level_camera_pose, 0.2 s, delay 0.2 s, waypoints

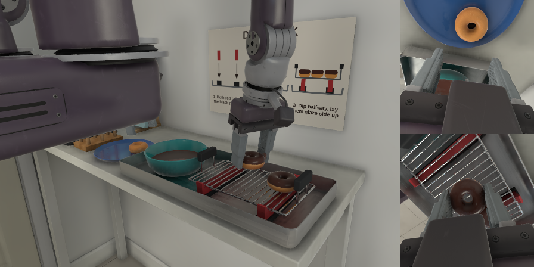R 93 214 527, -10 98 20, 92 1 40, 50. L -175 210 777, 14 99 -3, 59 -6 80, 71. Base. Camera 298, -1 29 96, 100 4 0
R523553382490598520592501540050 L456552444514599497559494580071 B500500500

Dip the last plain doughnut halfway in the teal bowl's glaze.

L452558448503600499554499584071
